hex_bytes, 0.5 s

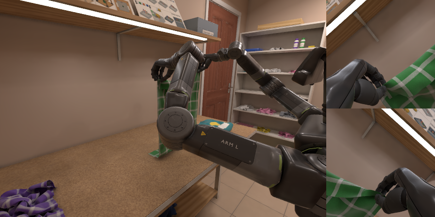R 212 12 988, -42 83 36, -62 -55 55, 0, tips 16 43 122, 20 58 125, 5 58 125, -13 53 122, -28 55 110. L -9 52 777, -35 83 44, 52 56 -65, 0, tips 16 -43 122, 21 -58 125, 5 -58 124, -12 -55 122, -28 -56 109. Base. Camera 468, 0 24 97, 100 0 0

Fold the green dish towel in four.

8413D08AB9527E57FDFFF800800800800800800800800800800800800800800800845C2E8AA6B77EA801FFB800800800800800800800800800800800800800800800800800800
